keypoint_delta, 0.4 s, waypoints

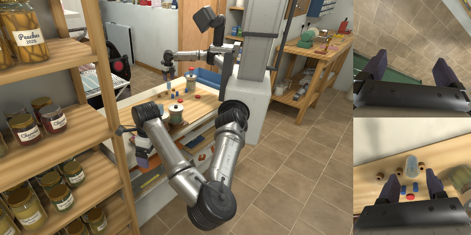R -59 639 1505, 0 100 0, 77 0 64, 54. L -96 533 557, 0 100 0, 32 0 95, 94. Base. Camera 756, 0 56 83, 100 0 0

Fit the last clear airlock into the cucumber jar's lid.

R500537499500499499500499499 L500500500 B500500500
